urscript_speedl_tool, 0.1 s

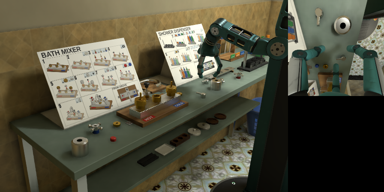R 306 430 1343, -1 100 0, 31 0 -95, 67, tips 0 -42 152, 36 21 153, -36 21 152. Base. Camera 526, 0 38 92, 100 -1 0

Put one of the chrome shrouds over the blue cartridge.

speedl(in_tool([0.185, -0.053, 0.063, 0.00, 0.00, 0.00]), a=5)
rq_move(138)
set_thumb([0.000, 0.000, 0.000])
set_index([0.000, 0.000, 0.000])
set_middle([0.000, 0.000, 0.000])
set_base([0.000, 0.000, 0.00])
